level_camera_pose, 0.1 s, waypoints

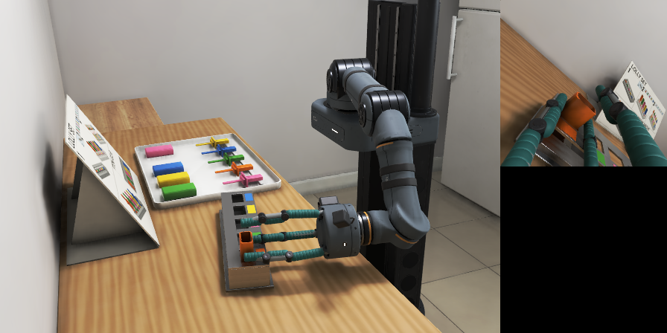R -22 484 842, -100 2 -9, -2 -100 1, 58. Base. Camera 568, -2 37 93, 100 4 0
R494621461400502491498400501058 B500500500

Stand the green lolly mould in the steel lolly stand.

R500618461400502491498400501057
